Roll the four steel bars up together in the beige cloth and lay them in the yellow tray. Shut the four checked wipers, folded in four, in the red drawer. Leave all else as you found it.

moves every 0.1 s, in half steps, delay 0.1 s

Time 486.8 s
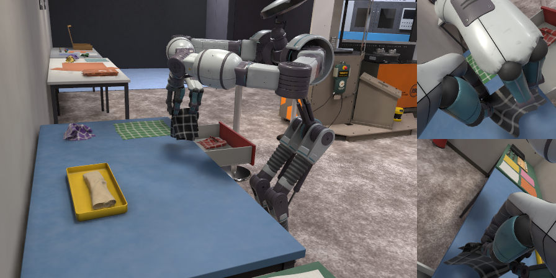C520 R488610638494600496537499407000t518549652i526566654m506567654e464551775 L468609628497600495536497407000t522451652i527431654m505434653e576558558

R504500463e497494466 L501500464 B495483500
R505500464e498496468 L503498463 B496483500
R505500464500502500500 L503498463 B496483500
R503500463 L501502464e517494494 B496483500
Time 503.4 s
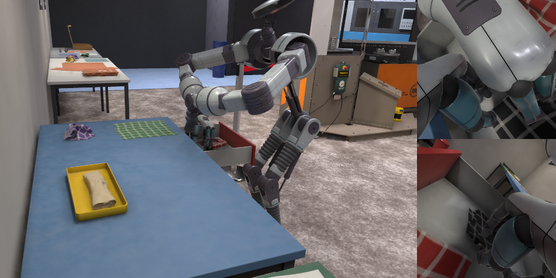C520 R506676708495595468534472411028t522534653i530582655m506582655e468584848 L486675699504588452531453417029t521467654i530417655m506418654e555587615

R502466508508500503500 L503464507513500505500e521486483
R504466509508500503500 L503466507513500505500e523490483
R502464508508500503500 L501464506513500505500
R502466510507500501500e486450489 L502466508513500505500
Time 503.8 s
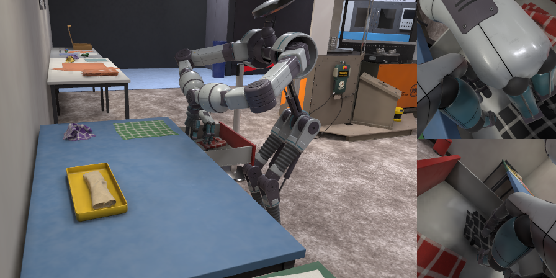C520 R507669710493596473535477409028t522534653i530582655m506582655e466576848 L486668701500592460533462414029t521467654i530417655m506418654e559584612

R502460508510500502500e484440485 L502458508515500504500
R502456508512500501500e486436485 L503456505514498502500
R501448506511498499500e486426480 L501450506517498503500
R501446506513498498500 L498448505519500502500
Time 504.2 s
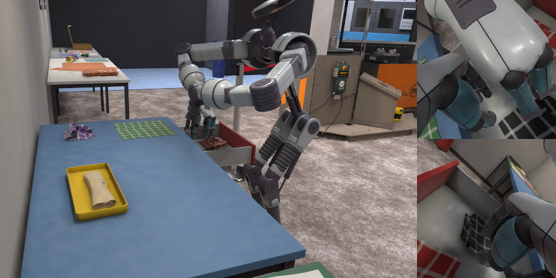C520 R506660712492597479535483408028t522534653i530582655m506582655e464563845 L486659703498595470535472410029t521467654i530417655m506418654e564581608

R499444507514500498500 L498444505520500500500
R499442507514500498500 L498442505520498500500
R497444508513500498500 L498446505521498501500
R498448505513498498500 L498450505519500502500e521486488
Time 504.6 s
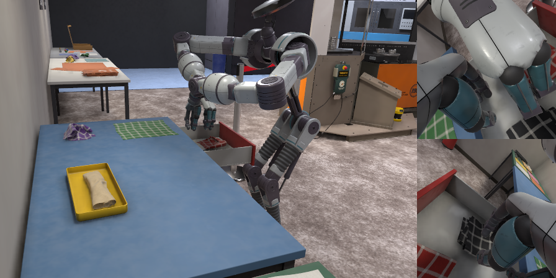C520 R506648715493599488536492407028t522534653i530582655m506582655e462545841 L485647705497599484536486408029t521467654i530417655m506418654e569579605

R499468503 L499468503
R500488500
R501502502502500499500
hold
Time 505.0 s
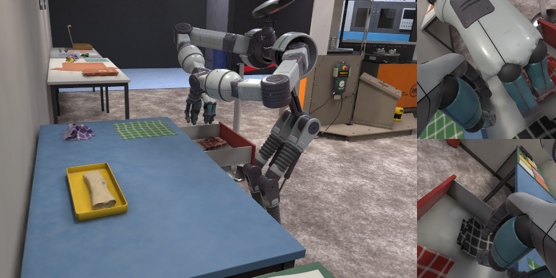C520 R506642715493600493536496407028t522534653i530582655m506582655e462538839 L485642706496599491536493407029t521467654i530417655m506418654e571578604

hold
hold
R499498498
R498500496
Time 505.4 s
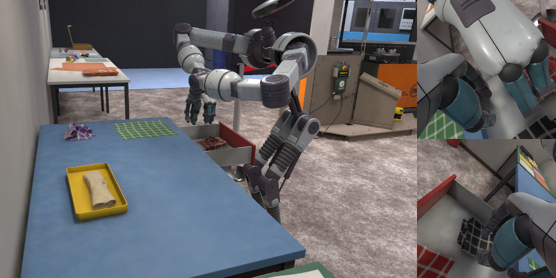C520 R506642715493600493536496407028t522534653i530582655m506582655e462538838 L485641706496599490536493407029t521467654i530417655m506418654e571577604

R499500498 L500500500
L502500499502500499500
hold
R502500499
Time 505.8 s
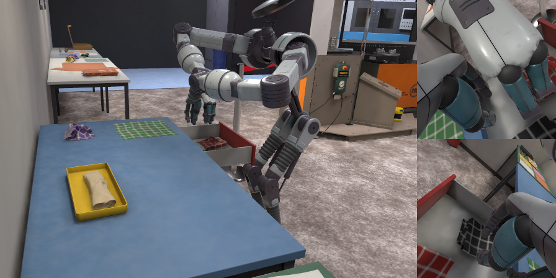C520 R506642715493600493536496407028t522534653i530582655m506582655e462538838 L485641706496600491536493407029t521467654i530417655m506418654e571578604

R487496506500502500500t500497500i500503500m500503500 L493496494500496500500t500503500i500497500m500496500
R462492518500508500500t500493500i500506500m500507500e509474524 L482492484500492500500t500506500i500494500m500493500
R445486528501512497500t500491500i500509500m500509500e515466533 L474486477502490499500t500509500i500492500m500491501
R439486531501512497500e517476541 L472486473503490501500
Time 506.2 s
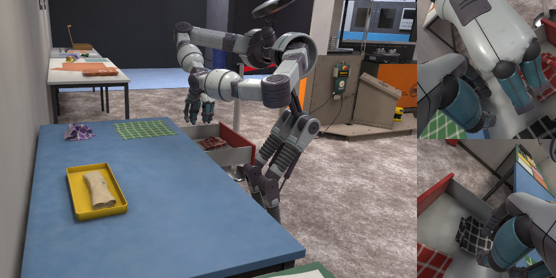C520 R499641718494600494532496405040t521528653i530588655m505589655e464534843 L482640703497600492540494409040t521472654i530412655m506411654e571577604

R439484529501510497500e517500554 L472486473503488501500m500497500
R439486531502510499500e518512556 L472486473502488499500
R440490533502512499500e517500545 L473490475502490499500
R437482530500512500500e518486538 L467482473501488502500
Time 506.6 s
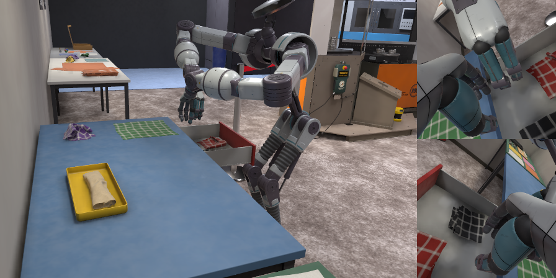C520 R485637725494600494524496403046t521525653i530592655m505592655e468533854 L476636697497600493548496412047t521476653i530409655m506409654e572575603

R441490530501512497500 L475492474502488499500
R438482527502512499500 L471482472503488501500
R440490524502518499500e512508530 L471492476503482501500
R442496512501526497500e508524525 L466498481501474502500e498492501
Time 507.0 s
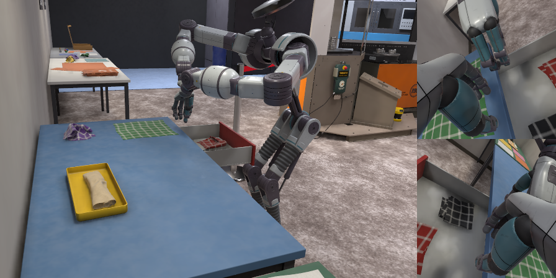C520 R474635730495600496516496401046t521525653i530592655m505592655e471534862 L471634692498600495555497417047t521476654i530409655m506408654e573575603

R441500506501532497500e504522514 L465500481500468500500
R440498504502534499500 L463498482503466501500
R443502505502536499500 L467502482503466501500
R442502503500536500500 L466504481501466502500
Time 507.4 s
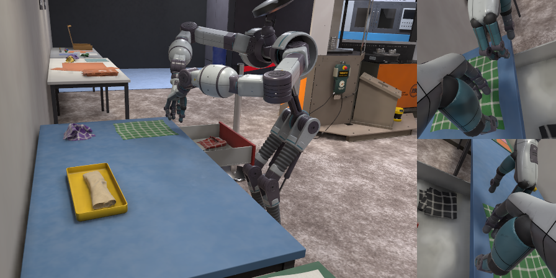C520 R461635732497600498492498400046t521525653i530592655m505592655e472537864 L463634688499600496573498432047t521476654i530409655m506408654e572573604

R440498504500534500500 L465500481501464502500
R441500506500534500500e497506495 L465502483503464501500
R440500504500534500500 L465500483501466502500
R444500502502534499500 L466500481501466502500
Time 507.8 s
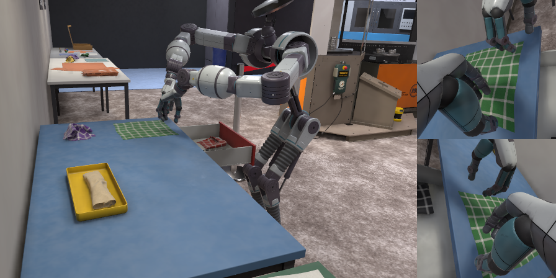C520 R448635733497600499466498406046t521525653i530592655m505592655e471539863 L456634684500600497589499454047t521476654i530409655m506408654e569575605

R442498503502534499500 L465500481501466502500
R442500503500534500500 L465502481501466502500
R444502502500534500500 L466504485501466502500e479504508
R450508497500532500500e488510479 L469508486501466502500
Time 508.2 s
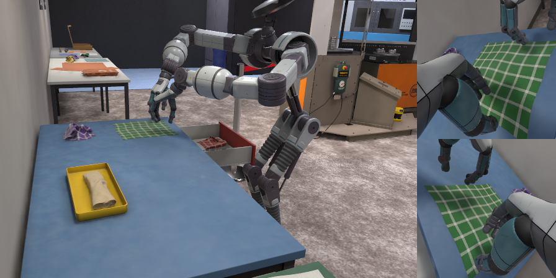C520 R436635733499600500443500418046t521525653i530592655m505592655e470542861 L448634679500600498598500478047t521476654i530409655m506408654e566576606

R455514493501530502500e485506469 L472514487500468500500
R459516488501528502500 L472516489500468500500
R461518488501528502500 L473520491498470501500
R462524489501528502500 L476526491498470501500
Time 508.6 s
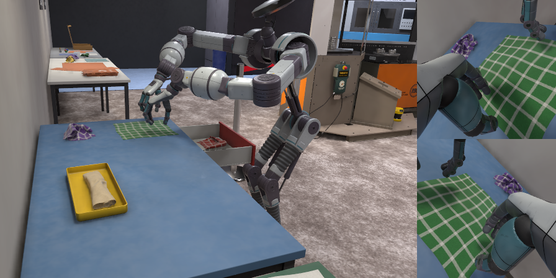C520 R426638731500600501426500433047t521525653i530592655m505592655e467544855 L442637677500600499600500502047t521476654i530409655m506408654e561579610

R461520488501528502500 L473520491498468501500
R461520488501528502500 L474520492498468501500
R463522487501528502500e485512459 L474522492498470501500
R463520487501528502500e485510454 L474522492498470501500
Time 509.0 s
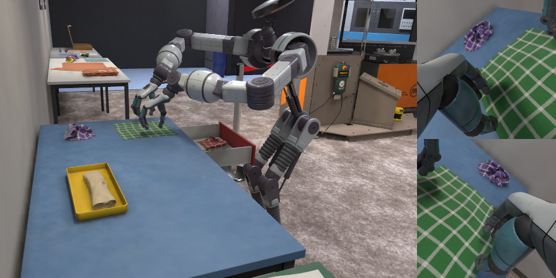C520 R417642729500600502413500450047t521525653i530592655m505592655e464548847 L436641674500600499597500525047t521476654i530409655m506408654e555584614

R470514488501522502500 L479516492498476501500
hold
hold
L502498504500500500500
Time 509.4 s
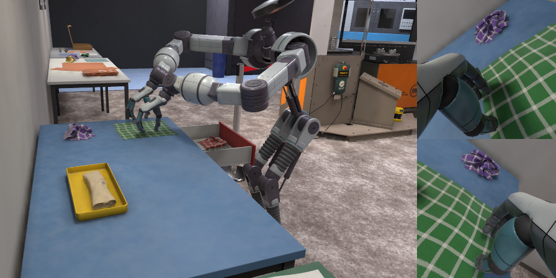C520 R412645727499600502408500461047t521525653i530592655m505592655e462549843 L433644673500600498592500538047t521476654i530409655m506408654e552585617

hold
hold
hold
hold
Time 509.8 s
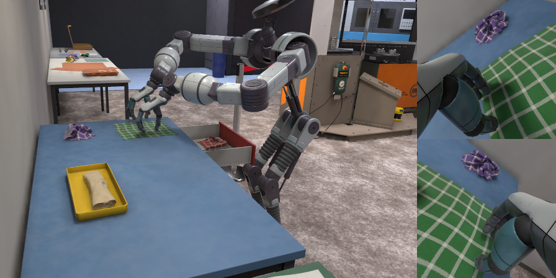C520 R413645727499600502408500461047t521525653i530592655m505592655e463549843 L433644673501600498592500538047t521476654i530409655m506408654e552585617

R498502501 L500502500
hold
hold
hold
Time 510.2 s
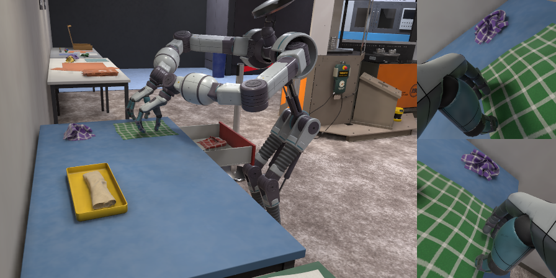C520 R412645727499600502408500461047t521525653i530592655m505592655e463549843 L433644673501600498592500538047t521476654i530409655m506408654e552585617

R498504501 L498504501
R498510501 L499510503
R498514501 L499514503
R499514498 L497514504
R500512500 L498512501
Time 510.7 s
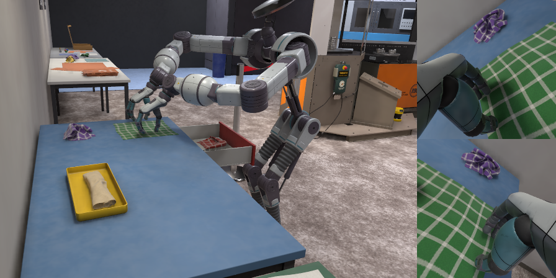C520 R412647727499600502408500461047t521525653i530592655m505592655e462551842 L432646674501600498592500538047t521476654i530409655m506408654e551587618

R500512500 L500510500e498498501
R500510500 L499510498
R502510499 L499510498
hold
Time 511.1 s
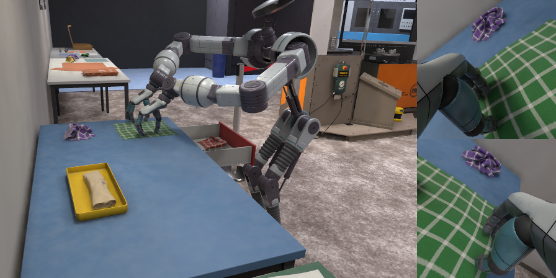C520 R412650727499600502408500461047t521525653i530592655m505592655e462552842 L432649674501600498592500538047t521476654i530409655m506408654e551587618

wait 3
R500502500 L500502500i499499500
L500504500
R498502501
Lt501500500
hold
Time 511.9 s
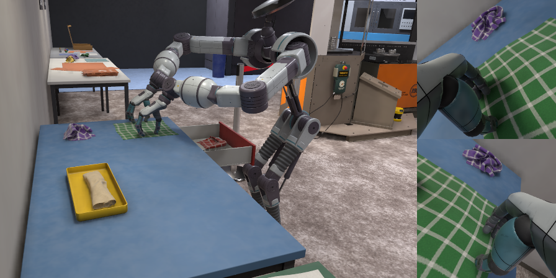C520 R412650727499600502408500461047t522524653i530592655m505592655e462553842 L432649674501600498592500538047t521476653i529408655m506408654e551587618

hold
R499504498 L500506500t501500499
hold
R500506500 Li501500500
hold
Rt500499500 Lt500500501
Lm500499500
hold
L500508500
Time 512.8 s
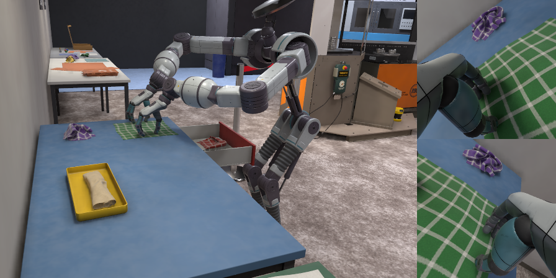C520 R412650727499600502408500461047t521524653i530592655m505592655e462553842 L432649674500600498592500538047t522475653i530408655m506408654e551587618

R500508500 Lt499501500
L499510498
Li499500499
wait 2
Rt500501500i500498500m500498500 Lt500499500m500501500
Rt500504500i500495500m500495500 Lt500496500i500503501m500504500
Rm500495500
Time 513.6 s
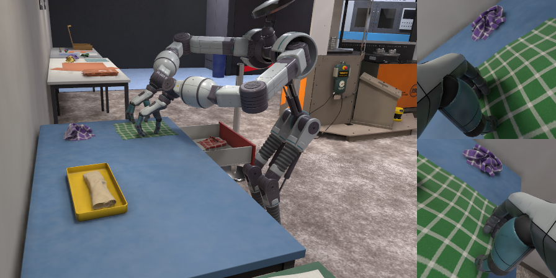C520 R412650727499600502408500461045t521525653i530591655m506591655e462553842 L432649674501600499592500538046t522475653i529408654m506408654e551587618

Rt500504500i500495500m500495500 Lt500496500i500503500m500504500
Rt500504500 Lt500496500i500505500m500504500
Rt500504500 Lt500496500
Rt501510498i500493499m500496499 Li500502500m500501500
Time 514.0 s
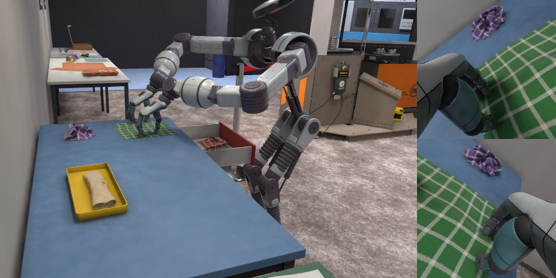C520 R412650727499600502408500461037t521528653i530586655m506585655e462553842 L433649674501600499592500538038t522472653i529413654m506414654e551587618

Rt502521495i500486497m500493498 Lt501483497i500509498m500505499
Rt502523494i500485496m501492497 Lt502473493i500516496m500509498
R497506499t501511498i500492498m500495499
Rt499486504i500512503m500507502 L500506500t501491497i500507498m500505499
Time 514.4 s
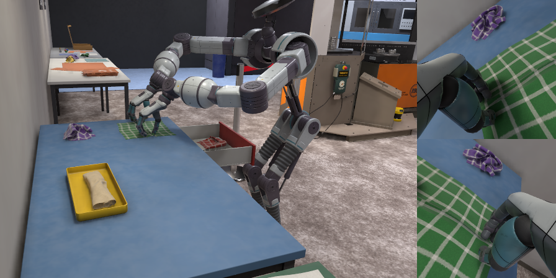C520 R412651727499600502408500461005t523549648i530571651m506577652e462553842 L432650674501600498592500538008t523452649i529426652m506421652e551588618

Ri500518504m500510503 Lt499504502i500499501m500501501
Rt499484504i500518504m500511503 Lt499509504i500497502m500499502
Rt499490502i500512502m500504501 Lt499509504i500496502
Rt499492501i500507501m500501500 Lm500500501
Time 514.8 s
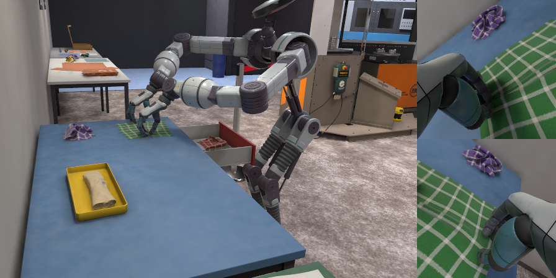C520 R412650727499600502408500461033t522534653i530587655m506587655e462553842 L433650674500600498592501538010t522455651i529426653m506423653e551588618

R497502499t499493501m500499500 L497502499
Rt499492501i500504500m500498500
Ri500502500 Li500500501
Rt500497500i501500500 Lm500500501
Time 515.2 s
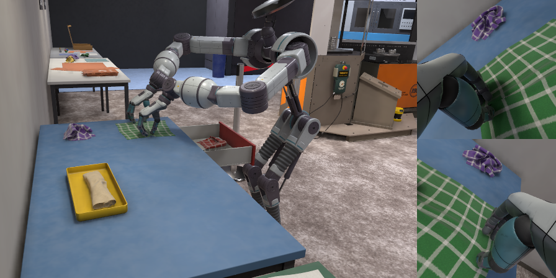C520 R412650727499600502408500461038t521529654i530590655m506585655e462553842 L432649674500600498592500538012t522457652i529424653m506424653e551587618

Ri500498500
Rt501499500i500496500 Lm500501500
Rt501496500i500500499m500503500 Lt500498500i500502500m500502500
R500500500t501493500i500505499m500507500 L500506500t501488497i500508498m500505499
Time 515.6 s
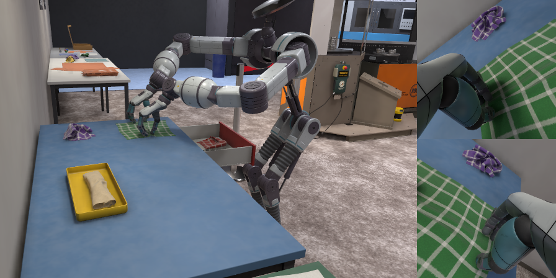C520 R412650727499600502408500461039t521527654i530588655m506585655e462553842 L432649674500600498592500538012t522457652i529425654m506425654e551587618

R500496500t500491499i500508499m500508499 Lt502477492i500515495m500508497
R500494500t500492500i500504500m500505500 L501508502t503475490i500516494m500509497
R502494499t500499500 Lt502479491i500514494m500507497
R502494499t500503500i500499500m500501500 L503508501t502479491i500515494
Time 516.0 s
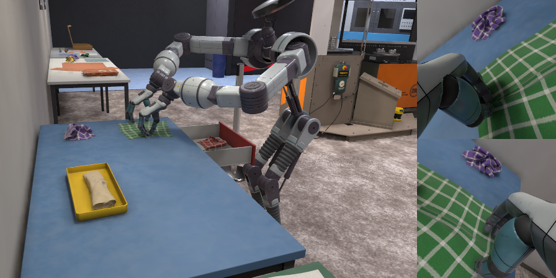C520 R412649727499600502408500461055t521518653i530594654m506593655e462552842 L432650674500600498592501538000t523450650i530430653m506432652e551588618

R500494500t500504500i500499500 Lt502478491m501505498
Rt500503500 L500510500i499516494m501506498
Lt502478491
Li499516494m500506498
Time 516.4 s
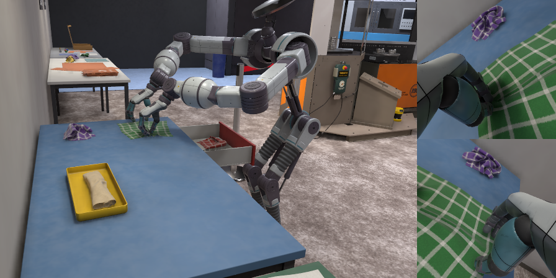C520 R412648727499600502408500461050t522522653i530593654m506593654e462552842 L432650674500600498592501538000t522449651i529431653m506433652e551588618

Li500517494m500506498
Lt503477490
Li499517493m500506497
Lt502475490i498517493m500507497
hold
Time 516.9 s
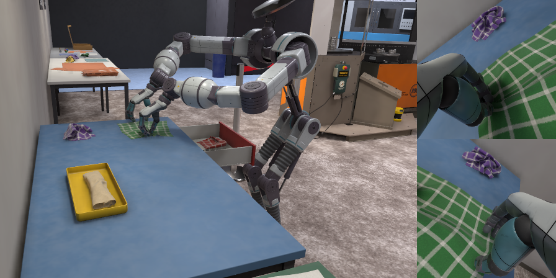C520 R412648727499600502408500461050t522523653i530593654m506593654e462552842 L432649674500600498592501538000t522449651i529431653m505434652e551588618

hold
R503500501 Lt503475489i500518492m501507497
R507500501 Li500519492
R509502500498500501500 L502512499
